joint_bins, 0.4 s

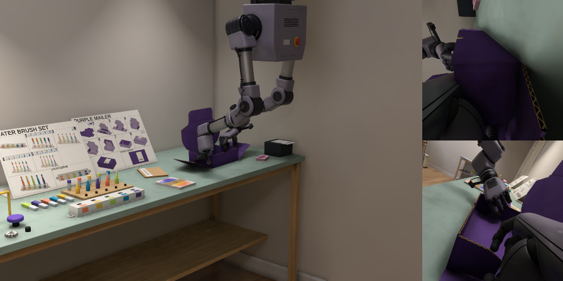R joints 2 -3 74 49 -82 -89, 335 -88 38, -15 25 -96, 15 96 23, 18, tips 15 22 109, 23 68 109, 5 43 72, -11 41 62, -27 38 57. L joints -17 0 83 76 -39 -159, 368 134 25, 80 -1 -60, -2 100 -4, 0, tips 14 -35 109, 21 -48 110, 5 -46 61, -12 -43 55, -28 -40 51. Torso joints 751. Base. Camera -1495 2268 693, 63 -76 -19, -77 -64 0

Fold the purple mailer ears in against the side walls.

124 128 143 127 116 139 56 128 127 128 128 128 128 128 128 130 128 127 131 128 128 130 128 128 128 128 128 128 0 128 128 128 128 128 128 128 128 128 128 128 128 128 128 128 128 128 128 128
